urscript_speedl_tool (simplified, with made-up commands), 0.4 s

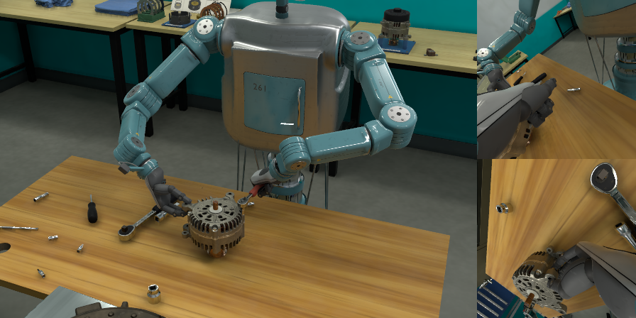R -146 829 1249, 86 1 -50, 0 100 1, 8, tips 14 37 123, 22 65 126, 4 56 124. L 74 861 1311, 13 99 10, 86 -6 -50, 0, tips 54 -100 78, 23 -43 57, 5 -40 55. Base. Camera 958, -1 48 87, 100 1 0

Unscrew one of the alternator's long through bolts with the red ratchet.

right: speedl(in_tool([-0.003, 0.000, -0.001, 0.00, 0.00, 0.00]), a=5)
right: rq_move(254)
right: set_thumb([0.000, 0.000, 0.000])
right: set_index([0.000, 0.000, 0.000])
right: set_middle([0.000, 0.000, 0.000])
left: speedl(in_tool([-0.008, -0.016, -0.003, -0.05, 0.07, -0.08]), a=5)
left: rq_move(255)
left: set_thumb([0.000, 0.000, 0.000])
left: set_index([0.000, 0.000, 0.000])
left: set_middle([0.000, 0.000, 0.000])
set_base([0.000, 0.000, 0.000])
